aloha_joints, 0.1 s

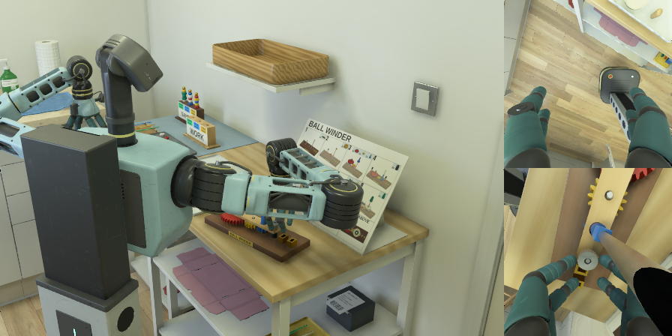R joints 72 69 -75 125 -97 93 -127, 389 -249 873, 1 -1 -100, 100 5 0, 30, tips 19 -23 131, 19 23 131, -19 21 131, -19 -21 130. L joints 80 96 -48 128 -68 114 -54, 302 370 1046, 0 0 -100, 0 -100 0, 112, tips 19 66 131, 19 -66 131, -19 -66 131, -19 66 131. Torso joints 626. Base. Camera -819 -806 1620, 81 43 -40, 47 -88 0
[1.394, 1.682, -0.840, 2.228, -1.193, 1.988, -0.937, 1.00, 0.019, 0.066, 0.131, 0.019, -0.066, 0.131, -0.019, -0.066, 0.131, -0.019, 0.066, 0.131, 1.257, 1.202, -1.300, 2.188, -1.685, 1.619, -2.224, 0.27, 0.019, -0.023, 0.131, 0.019, 0.023, 0.131, -0.019, 0.021, 0.131, -0.019, -0.021, 0.130, 0.626, 0.000, 0.000, 0.000]

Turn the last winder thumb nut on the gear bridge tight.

[1.393, 1.683, -0.841, 2.229, -1.194, 1.987, -0.938, 1.00, 0.019, 0.066, 0.131, 0.019, -0.066, 0.131, -0.019, -0.066, 0.131, -0.019, 0.066, 0.131, 1.279, 1.175, -1.321, 2.151, -1.684, 1.613, -2.787, 0.27, 0.019, -0.023, 0.131, 0.019, 0.023, 0.131, -0.019, 0.023, 0.131, -0.019, -0.023, 0.131, 0.626, 0.000, 0.000, 0.000]
